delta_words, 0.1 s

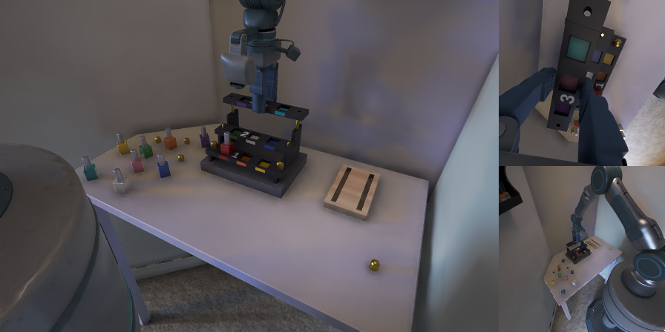R 23 305 661, 0 100 -2, -50 -2 -86, 43. Camera 475, -1 59 81, 100 1 0

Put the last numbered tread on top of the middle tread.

R down 5 away 8 tipaway 1 ccw 1 close 10
